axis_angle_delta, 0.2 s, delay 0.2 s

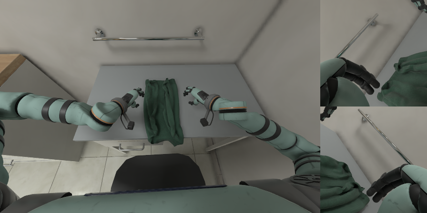R 421 -156 313, 37 21 -91, 80 42 42, 30, tips 13 18 104, 18 61 105, 4 61 105. L 422 75 313, 37 -20 -91, -80 43 -42, 36, tips 13 -15 104, 18 -64 105, 4 -64 105. Base. Head -3 52. Camera 137 -4 732, 51 -3 -86, -5 -100 1

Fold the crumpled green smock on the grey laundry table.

right position: 0.2 0.0 -0.1; rotation: 0.03 1.00 0.02 0.2; gripper: 3.0; thumb: 0.0 0.0 0.0; index: 0.0 0.0 0.0; middle: 0.0 0.0 0.0
left position: 0.2 0.0 -0.1; rotation: 0.00 1.00 -0.05 0.2; thumb: 0.0 0.0 0.0; index: 0.0 0.0 0.0; middle: 0.0 0.0 0.0
base: -3.7 0.0 0.0
